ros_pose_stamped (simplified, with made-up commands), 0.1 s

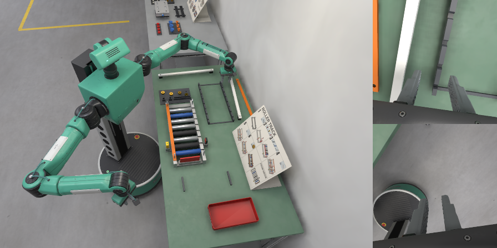R 489 -478 192, 0 0 -100, -2 -100 0, 22. L 526 647 93, 0 0 -100, -79 -62 0, 44. Base. Camera 908 -717 1350, -28 54 -80, 87 49 3
right_pose: {position: {x: 0.4888, y: -0.4779, z: 0.1922}, orientation: {x: -1.000, y: 0.011, z: 0.000, w: 0.001}}
right_gripper: {position: 0.0224}
left_pose: {position: {x: 0.5260, y: 0.6466, z: 0.0929}, orientation: {x: 0.899, y: -0.437, z: 0.000, w: 0.003}}
left_gripper: {position: 0.0444}
base: {forward: 0.0000, left: 0.0000, turn_left: 0.000}

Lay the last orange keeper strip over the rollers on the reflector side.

right_pose: {position: {x: 0.4889, y: -0.4779, z: 0.1922}, orientation: {x: -1.000, y: 0.011, z: 0.001, w: 0.002}}
left_pose: {position: {x: 0.5399, y: 0.7029, z: 0.0907}, orientation: {x: 0.899, y: -0.438, z: -0.001, w: -0.001}}
left_gripper: {position: 0.0484}
